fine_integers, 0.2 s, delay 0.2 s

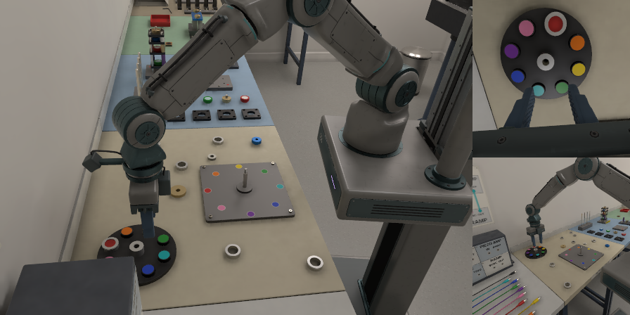R 573 335 936, 0 1 -100, 17 -98 -1, 44. Base. Camera 414 880 1490, 0 -81 -58, -100 -3 5
57339,33465,93562,-31235,-2737,-47,4389,0,0,0

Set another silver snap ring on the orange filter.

47712,33073,92220,-31254,-2737,30,4390,-1,0,1
